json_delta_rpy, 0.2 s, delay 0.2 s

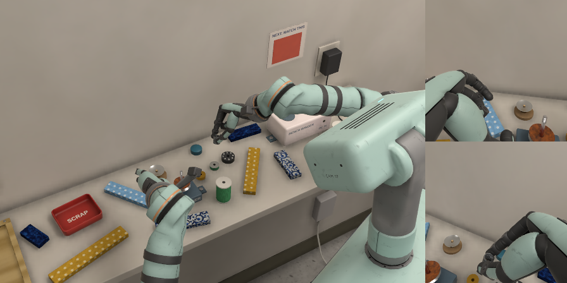R 540 -172 151, 18 53 -83, 95 -32 0, 4, tips 13 24 105, 14 46 106, 5 36 59. L 548 -1 124, 23 -67 -71, -97 -24 -9, 31, tips 13 -10 91, 13 -69 91, 5 -37 62. Camera -55 514 974, 49 -55 -68, -75 -66 0

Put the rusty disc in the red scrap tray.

{"right": {"grip": 0.00}, "left": {"position": {"x": 3.9, "y": -19.3, "z": -17.4}, "rotation": {"roll": 2.3, "pitch": 2.2, "yaw": -1.7}}}
